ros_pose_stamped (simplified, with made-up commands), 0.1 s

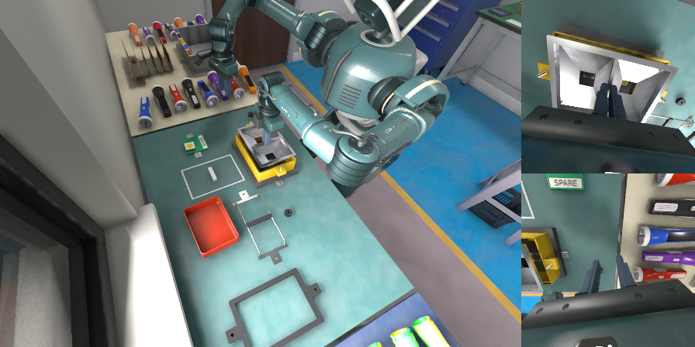R 418 -251 135, 0 -1 -100, 24 -97 0, 28. L 374 7 95, 0 0 -100, 0 100 0, 5. Base. Camera 677 506 690, -30 -52 -80, -90 44 5
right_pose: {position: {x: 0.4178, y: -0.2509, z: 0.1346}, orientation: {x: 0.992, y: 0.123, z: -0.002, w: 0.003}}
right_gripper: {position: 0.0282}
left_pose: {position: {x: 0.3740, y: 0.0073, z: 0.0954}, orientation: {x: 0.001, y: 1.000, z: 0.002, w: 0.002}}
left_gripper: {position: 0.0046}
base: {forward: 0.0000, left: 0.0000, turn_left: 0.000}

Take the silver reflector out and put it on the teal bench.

right_pose: {position: {x: 0.4178, y: -0.2508, z: 0.1349}, orientation: {x: 0.995, y: -0.097, z: 0.000, w: 0.003}}
left_pose: {position: {x: 0.3728, y: 0.0351, z: 0.1318}, orientation: {x: 0.001, y: 1.000, z: 0.002, w: 0.002}}
left_gripper: {position: 0.0001}
base: {forward: -0.0001, left: -0.0002, turn_left: 0.000}
